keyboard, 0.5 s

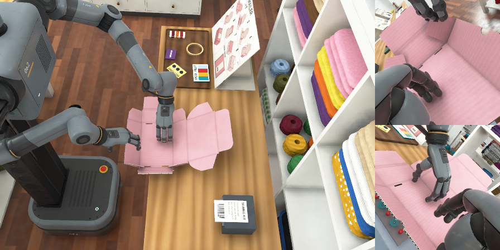R -192 1074 610, 6 100 3, 93 -6 35, 80, tips 17 1 125, 28 97 126, 6 98 125, -17 100 121. L -47 1152 729, 2 100 0, 0 0 100, 63, tips 16 -7 123, 27 -85 125, 6 -88 125, -16 -87 121. Base. Camera 1991, 4 83 55, 100 -5 0

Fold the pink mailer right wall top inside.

R> d20 f4 w12 e16 j1 x4 thumb 0 6 0 index -1 -7 0 middle 0 -5 0 ring 1 -6 0 L> x3 index 1 -1 0 middle 0 1 -1
